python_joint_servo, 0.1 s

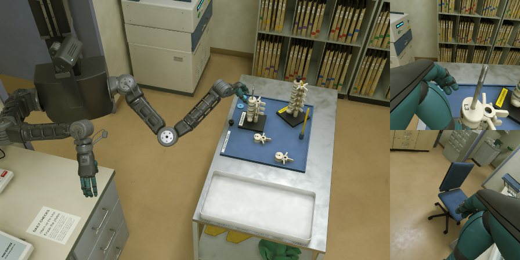R joints 110 7 -87 76 71 -90 76, 592 72 326, 3 2 -100, 99 -12 3, 96, tips 15 -12 123, 21 106 124, 4 106 125, -13 107 122. L joints 52 24 77 102 -67 -72 63, 105 856 195, 16 59 -79, 96 -27 -1, 65, tips 15 -7 124, 24 -86 126, 6 -87 125, -10 -40 66. Torso joints 314. Base. Camera 1598 290 1604, -68 13 -72, 21 98 -2
right.servo_j([1.913, 0.114, -1.511, 1.334, 1.231, -1.563, 1.326])
right.gripper.move(0.096)
right.move_thumb(0.015, -0.012, 0.123)
right.move_index(0.021, 0.106, 0.124)
right.move_middle(0.004, 0.106, 0.125)
right.move_ring(-0.013, 0.107, 0.122)
left.servo_j([0.905, 0.422, 1.350, 1.787, -1.178, -1.252, 1.103])
left.gripper.move(0.065)
left.move_thumb(0.015, -0.007, 0.124)
left.move_index(0.024, -0.086, 0.126)
left.move_middle(0.006, -0.087, 0.125)
left.move_ring(-0.010, -0.040, 0.066)
torso.move(0.314)
base.move(0.000, 0.000, 0.000)

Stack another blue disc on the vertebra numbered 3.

left.servo_j([0.919, 0.385, 1.324, 1.896, -1.185, -1.296, 1.036])
left.move_thumb(0.015, -0.006, 0.124)
left.move_ring(-0.010, -0.041, 0.065)
